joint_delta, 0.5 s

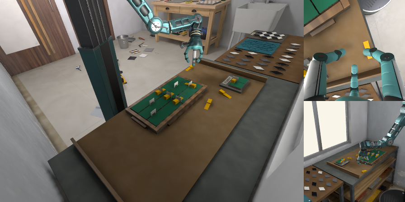R joints -30 27 68 -40 -108 -75, 485 146 91, 3 -2 -100, -11 99 -3, 52, tips 0 -34 153, 30 17 153, -29 17 153. Torso joints 785. Base. Camera 521 -842 563, -26 72 -64, 96 28 -7

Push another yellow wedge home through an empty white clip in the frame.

R427521443508595424501t500500500i500500500m500500500 B500500500
